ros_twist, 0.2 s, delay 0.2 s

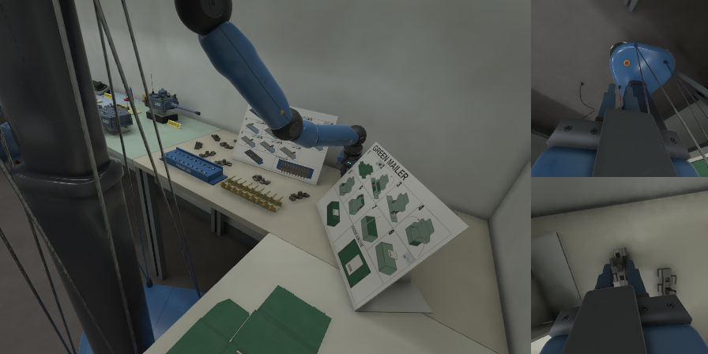R 454 -715 36, 30 -16 -94, -44 -90 1, 28. L 185 220 89, 0 0 -100, 0 -100 0, 17. Base. Camera -538 -395 547, 87 3 -49, 8 -99 9

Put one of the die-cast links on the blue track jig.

right_twist: {linear: {x: 0.002, y: 0.001, z: -0.002}, angular: {x: 0.00, y: 0.00, z: 0.00}}
right_gripper: {position: 0.000}
left_twist: {linear: {x: 0.000, y: 0.000, z: 0.000}, angular: {x: 0.00, y: 0.00, z: 0.00}}
left_gripper: {position: 0.017}
cmd_vel: {linear: {x: 0.000, y: 0.000}, angular: {z: 0.00}}
